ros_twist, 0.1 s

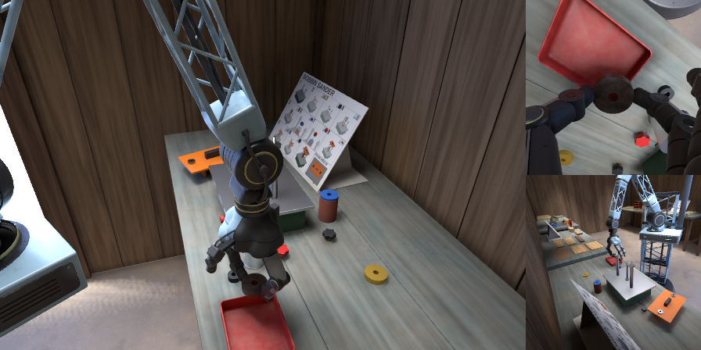R 421 -263 108, 0 0 -100, 0 100 0, 43, tips 0 -35 175, 30 95 176, 0 32 178, -30 94 176. Camera 56 -635 663, 62 59 -52, 68 -73 -1

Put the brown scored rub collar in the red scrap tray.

twist: {linear: {x: -0.084, y: -0.074, z: -0.082}, angular: {x: 0.00, y: 0.01, z: -0.03}}
gripper: {position: 0.029}
thumb: {thumb_x: 0.000, thumb_y: 0.000, thumb_z: 0.000}
index: {index_x: 0.000, index_y: 0.000, index_z: 0.000}
middle: {middle_x: 0.000, middle_y: 0.000, middle_z: 0.000}
ring: {ring_x: 0.000, ring_y: 0.000, ring_z: 0.000}
